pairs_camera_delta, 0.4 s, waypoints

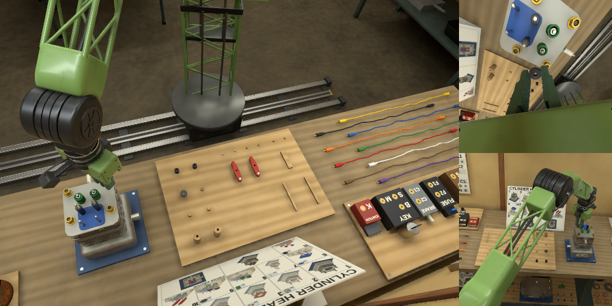R -285 69 669, -9 53 85, -88 -44 19, 21. Base. Camera 864, 9 -53 -85

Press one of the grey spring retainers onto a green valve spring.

position x=-30 y=+12 z=-7 rotation rx=-0.1 ry=-0.1 rz=+0.1 grip=-20 | base forward=+0 left=+0 turn_left=+0.0
